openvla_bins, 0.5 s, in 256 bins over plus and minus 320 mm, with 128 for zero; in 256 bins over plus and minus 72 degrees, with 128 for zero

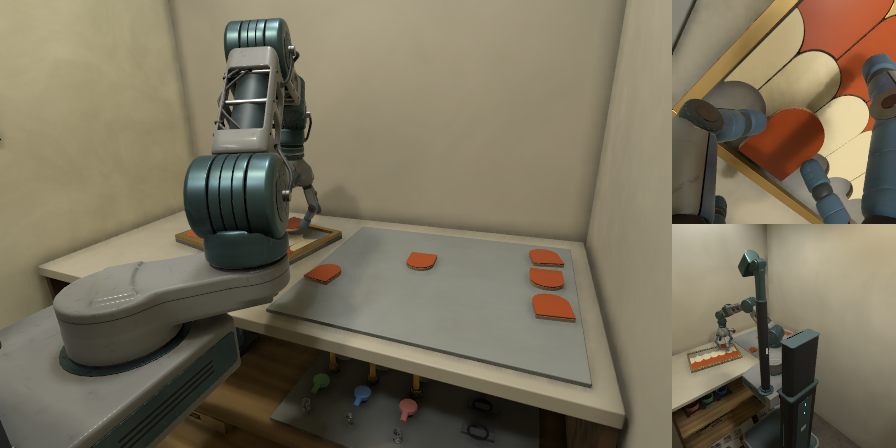R -108 -11 1020, -1 93 36, -82 -22 53, 51, tips 0 -34 157, 98 0 156, 0 36 157, -101 0 155. Base. Camera 379, -5 -94 -33

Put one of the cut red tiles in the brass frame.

88 116 167 129 131 131 57 128 128 128 128 128 128 128 128 128 128 128 128 128 128 128
